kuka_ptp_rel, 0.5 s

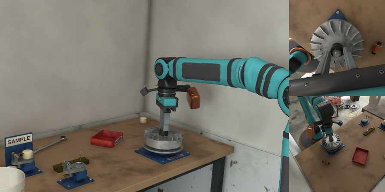R joints 29 -3 99 0 83 114, 557 -277 113, 0 0 -100, 60 -80 0, 33. Camera 90 1046 559, 38 -90 -23, -92 -40 5

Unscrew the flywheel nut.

PTP_REL {A1 -0.08, A2 0.05, A3 -0.11, A4 0.03, A5 0.20, A6 -1.59}
GRIP(0.0)
